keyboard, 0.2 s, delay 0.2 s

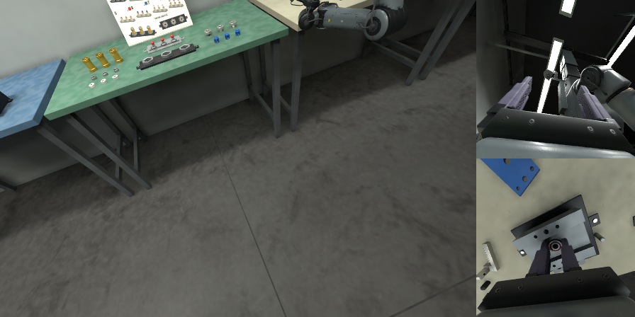R 748 399 1548, 0 100 1, 100 0 9, 24. L 286 186 1031, 22 -98 2, 26 4 -96, 90. Base. Camera 1301, -14 79 60, 98 17 0

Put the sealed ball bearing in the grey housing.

R> z15
